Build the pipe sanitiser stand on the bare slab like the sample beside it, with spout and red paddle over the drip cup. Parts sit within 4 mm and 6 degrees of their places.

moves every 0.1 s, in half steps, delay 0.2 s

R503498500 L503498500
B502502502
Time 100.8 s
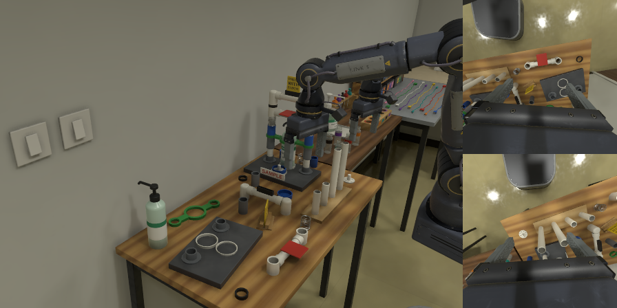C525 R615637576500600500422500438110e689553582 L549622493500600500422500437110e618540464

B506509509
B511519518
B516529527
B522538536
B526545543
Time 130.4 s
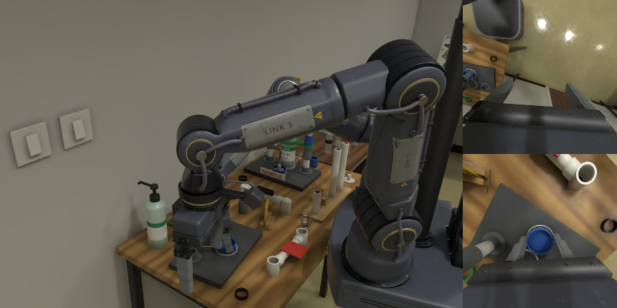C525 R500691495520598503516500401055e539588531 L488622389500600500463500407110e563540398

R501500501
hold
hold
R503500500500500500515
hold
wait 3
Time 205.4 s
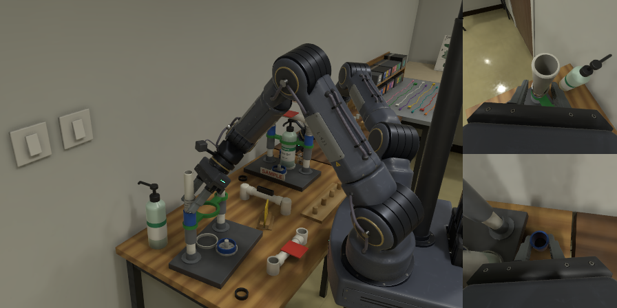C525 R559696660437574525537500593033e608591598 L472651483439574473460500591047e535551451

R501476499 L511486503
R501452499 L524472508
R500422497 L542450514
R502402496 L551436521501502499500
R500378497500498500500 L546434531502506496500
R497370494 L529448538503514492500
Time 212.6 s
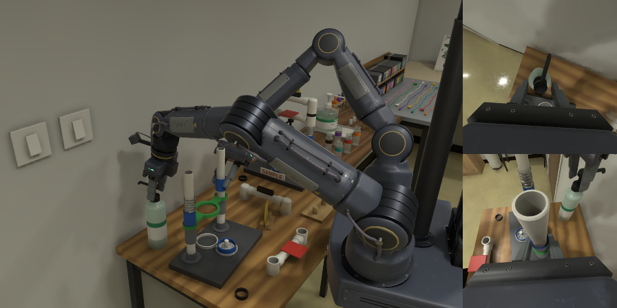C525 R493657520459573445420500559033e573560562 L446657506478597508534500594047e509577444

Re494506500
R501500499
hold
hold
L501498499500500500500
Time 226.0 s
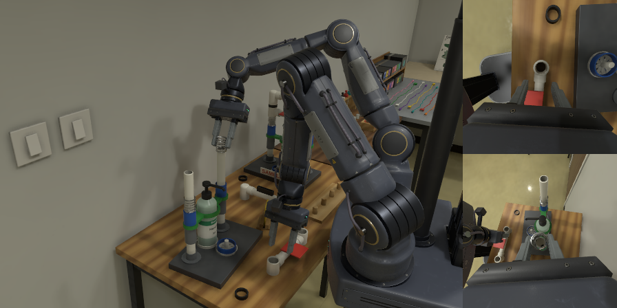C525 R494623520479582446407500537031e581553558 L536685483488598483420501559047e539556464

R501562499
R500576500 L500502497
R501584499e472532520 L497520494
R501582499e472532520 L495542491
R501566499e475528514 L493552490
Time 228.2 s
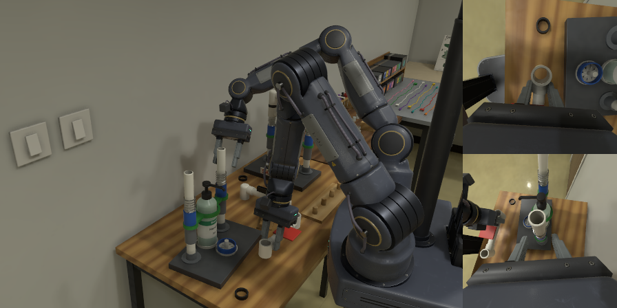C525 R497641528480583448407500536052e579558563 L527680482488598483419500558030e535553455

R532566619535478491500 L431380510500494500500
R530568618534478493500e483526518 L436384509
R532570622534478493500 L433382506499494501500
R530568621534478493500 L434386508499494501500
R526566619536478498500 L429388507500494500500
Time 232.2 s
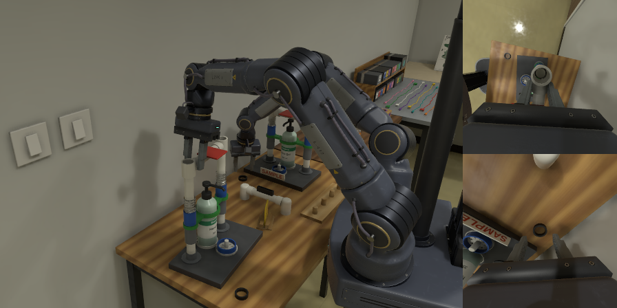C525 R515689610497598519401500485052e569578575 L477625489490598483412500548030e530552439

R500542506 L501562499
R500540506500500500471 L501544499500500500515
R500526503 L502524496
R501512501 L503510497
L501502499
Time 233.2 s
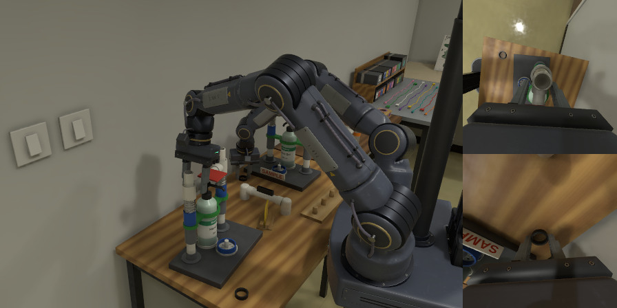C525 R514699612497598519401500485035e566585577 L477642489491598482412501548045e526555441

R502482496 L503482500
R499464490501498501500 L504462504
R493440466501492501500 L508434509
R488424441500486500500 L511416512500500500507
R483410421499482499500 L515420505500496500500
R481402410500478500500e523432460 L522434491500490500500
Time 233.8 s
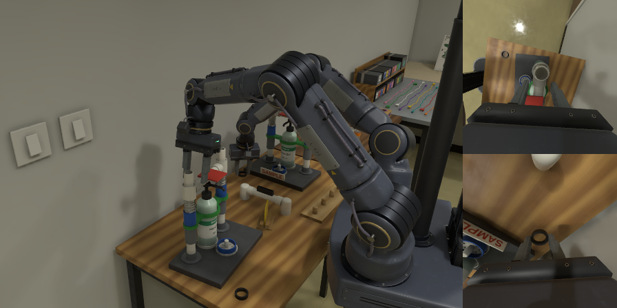C525 R513690608496598519402499481035e567579575 L477632491491598482412500548045e528554441

R483398403500476500500e528434459 L537458464500478500500
R484396401500474500500e531438459 L553480442500466500500
R484396404500474500500e532446461 L561516427500458500500
R485396406500474500500e533452465 L562546425500452500500
R485394406499474499500 L559574428501446499500
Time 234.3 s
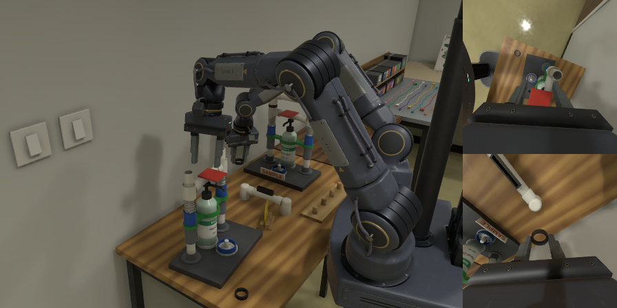C525 R508665584492598518408500462035e574561564 L486621484494598481405500531052e535547435

R488392406499472499500 L553586436500446500500
R487398407500472500500 L547596444500448500500
R485400403500472500500 L544602450500450500500
R480408397500472500500 L538610452500458500500
R475416388500474500500 L532616458500466500500
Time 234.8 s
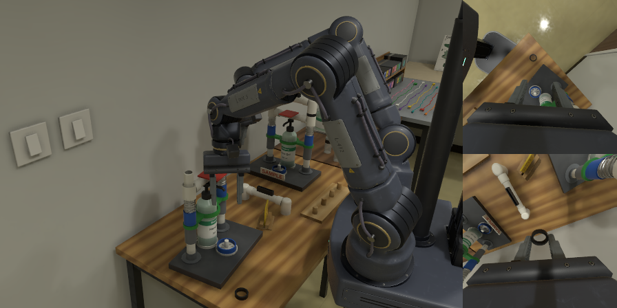C525 R505641563489598516418500442035e583550555 L498639468502598481400500490052e541544426

R469432385500474500500 L526618463501476501500
R464442379500474500500 L524622467501482501500
R465464389500478500500 L520618471500488500500
R472488412500484500500 L513606478500494500500
R483508445500490500500 L509582484
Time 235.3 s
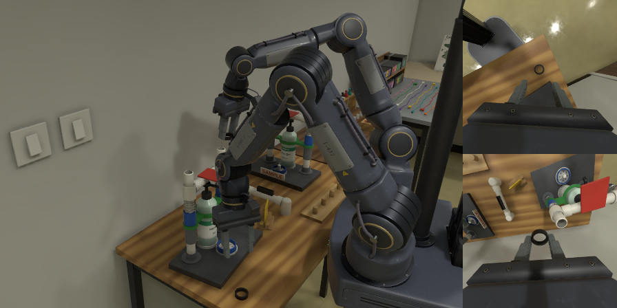C525 R498621534485598513434500425035e581547546 L506670458507598482407500463052e532549432

R493518474 L509558489
R499516493 L506528495
R503506500499500501500
L500498500
R501498501
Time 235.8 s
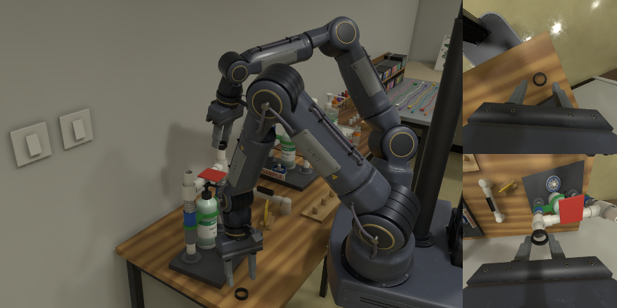C525 R493622521485598512441500420035e575549541 L508689454508598482408500460052e522559440

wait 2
L501498501
R501500501
L501498501
hold
R503498500
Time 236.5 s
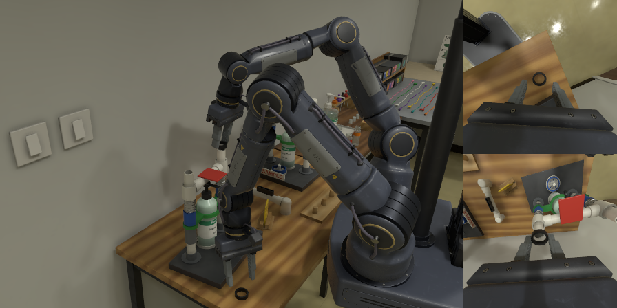C525 R493622521484598511441500420035e575549541 L508689454507598482408500460052e522559440

hold
L503500500500498500500
R506502500
R506506500
R504510502
R503510500
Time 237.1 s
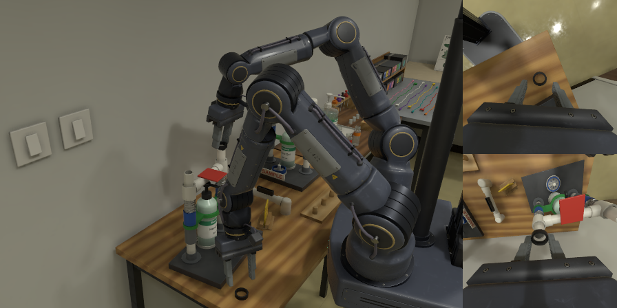C525 R493623522484598511441500420035e575549541 L508689454508598482409500459052e522559440

R501512499
R501508499
hold
hold
hold
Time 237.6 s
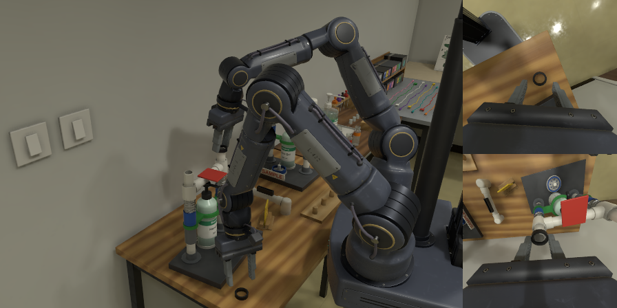C525 R493626522484598511441500420035e574549541 L508689454508598482409500459052e522559440

hold
hold
R504498499
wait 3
R500512500 L503516497
R500526500e488512508 L505534493
R499534501 L505544490
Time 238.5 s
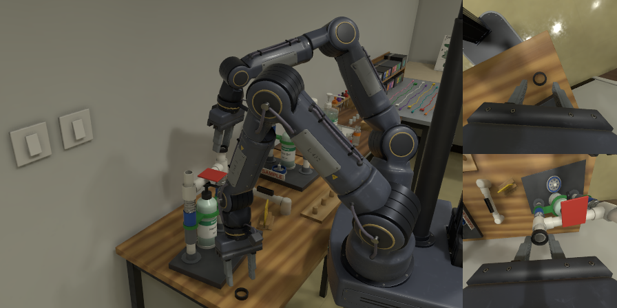C525 R494626522484598511441500420035e574549541 L508689454508598482409500459052e522559440

R500530500500500500515 L503540492500500500471
R503520500 L505528493
R503510500 L503514497
hold
hold
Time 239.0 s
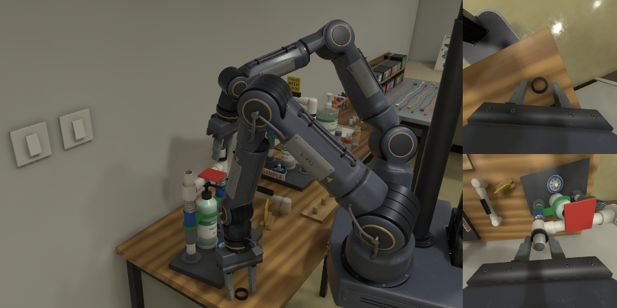C525 R493633522484598512441500419035e572551542 L509698453508598482409500459044e517565444

hold
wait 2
R506480497 L500480500
R509458495500500500491 L497456503
R512434492 L486422515
R517430495 L473396527
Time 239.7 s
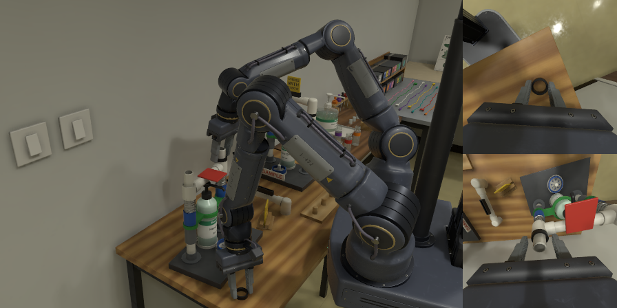C525 R493633522484598512441500420050e572551542 L509698453508598482409500459034e518565444

R536450519497500497500 L464380535
R556486544496498496500 L461374535
R570530572493498493500 L458370537
R571564579493498493500 L460372536500500500500
R566590580493500490500 L457370536
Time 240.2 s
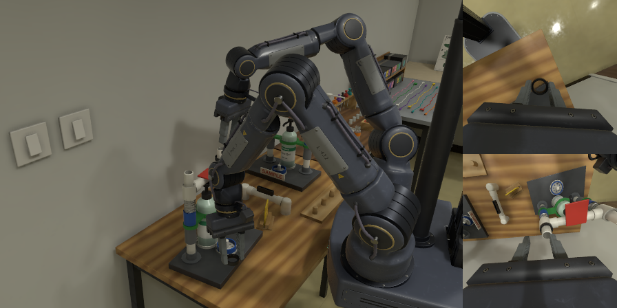C525 R498620523485598511441500419041e581546544 L503675458508598483409500459034e529552433

R560598573495500491500 L457374536
R557606570495498491500 L453376537
R559610568495498491500 L451376541
R556610565496500493500 L445386547500500500500
R553610562495500494500e483532544 L440402553
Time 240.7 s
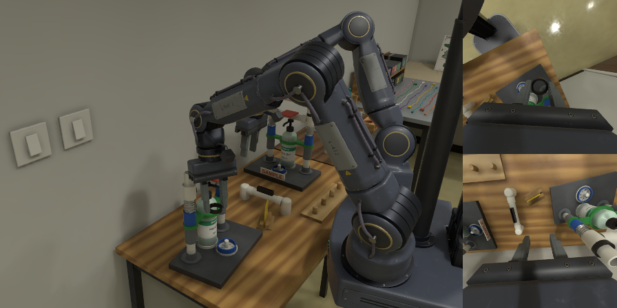C525 R515639542492600505442500419041e589547554 L491642467508598483409500459034e536547429

R552610561495500494500e478538547 L442438555
R547602555496500496500e475540544 L451478550
R536582540499498496500 L467510532
R522552521 L484524515
R512524508 L496518501
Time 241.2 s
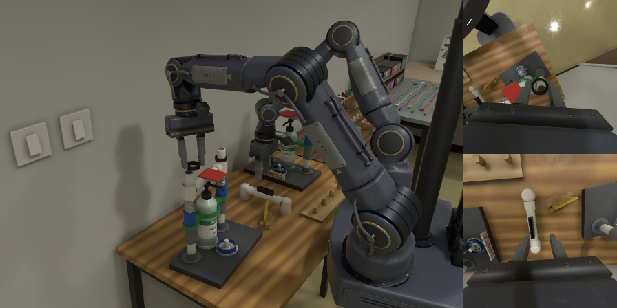C525 R530671560499600500442499418041e584555564 L476619481508598483409500459034e530552439

hold
R501500499 L501500499
hold
hold
hold
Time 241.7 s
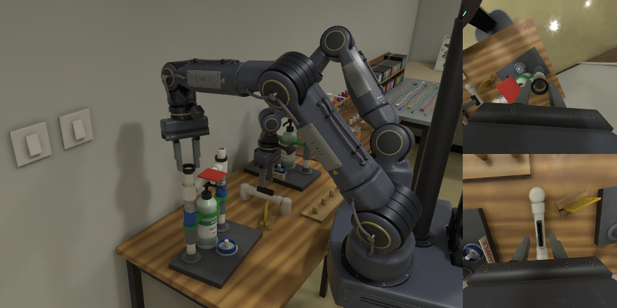C525 R533678563500600500443500418041e582558567 L474622483508598483409500459034e528554442

L503498497
R499496499
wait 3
L502500496
L502504496
L502508496499500499500
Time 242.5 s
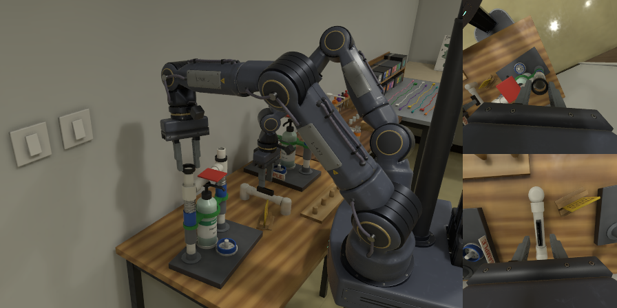C525 R532678563500600500443500418041e582558567 L474623483508598483409500459034e528554442

L503510497
L501510499
L501510499
L501508499
hold
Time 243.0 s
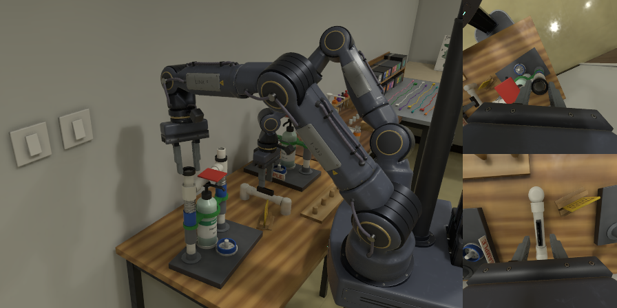C525 R532678563500600500443500418041e582558567 L474624483508598482409500459034e527554442

hold
hold
R501512499500502500500 L504512499
R503528500 L503526500
R503548500 L501532499499500501500
R504556499 L501528499499500501516
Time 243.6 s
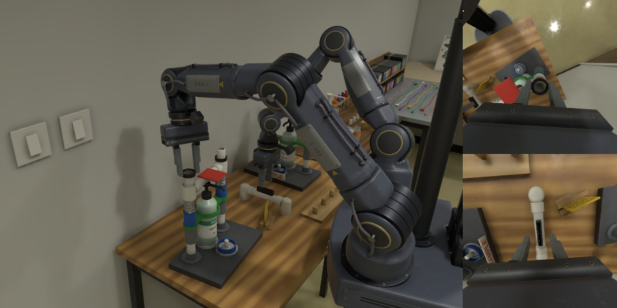C525 R532678563500600500443500418041e581559567 L474626483508598482409500459034e527555442

R503550497 L503518500
R501538499501500501471 L503510500
R499522499
R501510499 L503500497
R501502499
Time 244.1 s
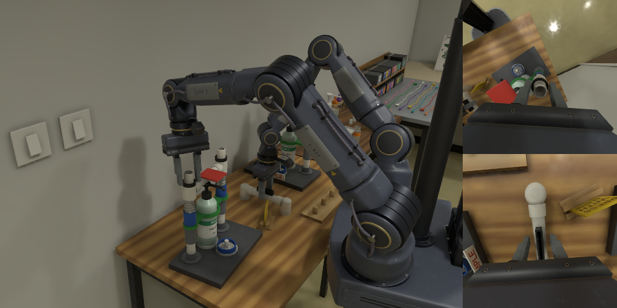C525 R532691563500600500442500418041e574565568 L474633483508598481409500459045e526556443

hold
hold
R501500499
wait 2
R502482496 L500480503
R502460493500496500500 L498460507
R501426475500486500500 L498438510
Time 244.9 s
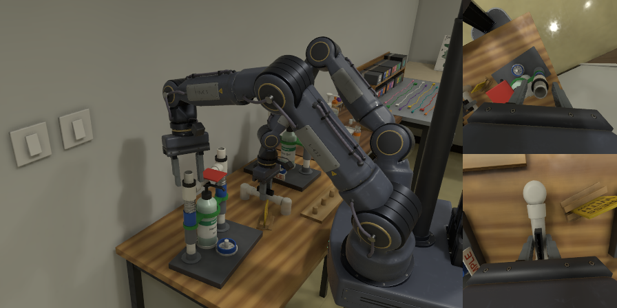C525 R532692563500600500442500418024e573566568 L474633483508598481409500459050e526556443

R505404455500474500500 L501432507
R505390437500464500500 L520450490503498500500
R505392428500458500500e555454475 L547482469505494503500
R501392421500454500500e551460476 L572514446507490505500
R500394419500452500500e544466474 L589540434510486505500
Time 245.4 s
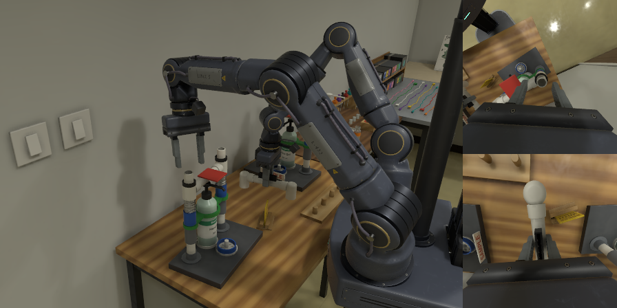C525 R533671554500600500460500409024e583555563 L476620483508598483409500459050e528554442

R497394416499452499500e537472472 L595556426510484505500
R493398417499452499500 L595560426510484505500
R487400420500452500500 L597560426511484506500
R479400420500450500500 L600560426511482506500
R468402419500450500500 L600556426511484506500
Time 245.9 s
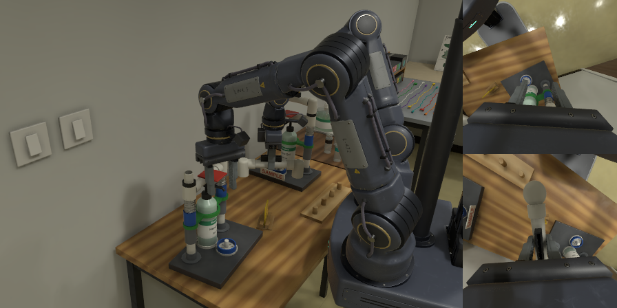C525 R532644533500600500501500400024e595546557 L498632467504600492415499448050e544542422

R453406424500448500500 L594550431510486505500
R436418431500448500500 L574536447505492503500
R418426439500446500500 L551522465503496500500
R404440449500448500500 L524510481500498500500
R395450457500448500500
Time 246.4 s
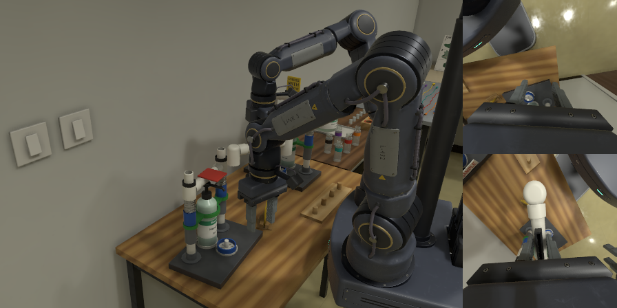C525 R520621514500600500545500411024e589546551 L520644450500600500421500438050e561539405

R387462464500446503500 L504498499
R384472467500446503500
R404492476500456503500
R423510483500468503500
R454524493500480503500
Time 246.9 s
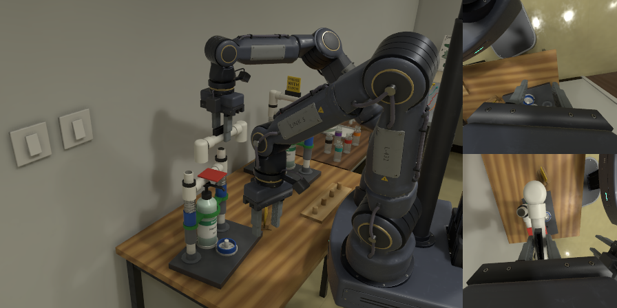C525 R492611504501600500581499441024e564557541 L522645449500600500422500438050e564539403

R482526498
R497518503
hold
hold
hold
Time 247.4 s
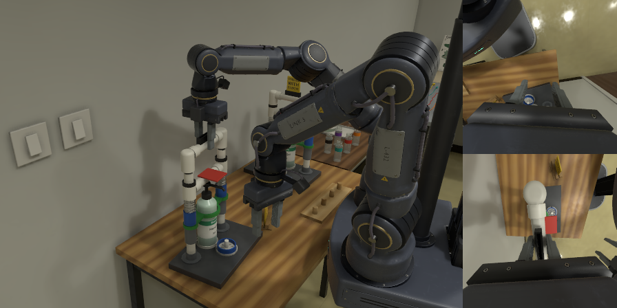C525 R484616502500600500588500452024e554564535 L522645449500600500422500438050e564539403

R503498500
hold
R504498502 L501500501
hold
R504498502
hold
L504498502
hold
R503502500
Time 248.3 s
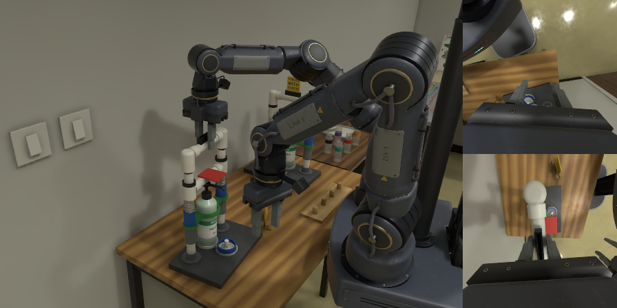C525 R484616502500600500587500452024e555564536 L521645449500600500422500438050e564539403

R503506500500498500500
R504508502
R504510502
R503510500
R501510501
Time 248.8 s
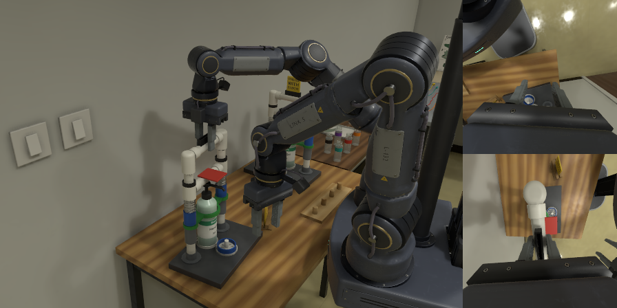C525 R484617502500600500588500452024e554564536 L522645449500600500422500438050e564539403

R501508501
hold
hold
hold
R503504500
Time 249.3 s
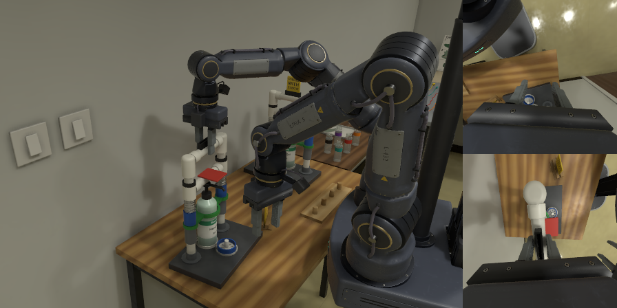C525 R484620503500600500588500452024e554565537 L522645449500600500422500438050e564539403

R503512500e497508508
R503516500
R503516500500500500515
R503512500
R504508502
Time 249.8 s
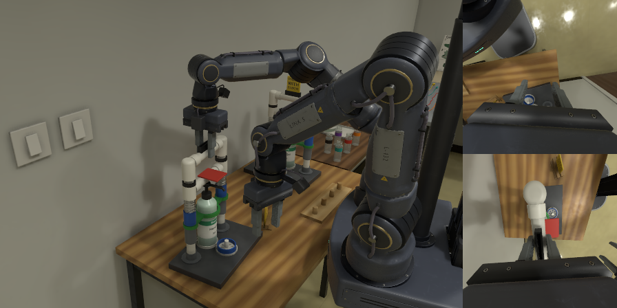C525 R484623502500600500588500452024e554566538 L522645449500600500422500438050e564539403

hold
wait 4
R503496500
R503478500
R503458500499500501481
R503442500
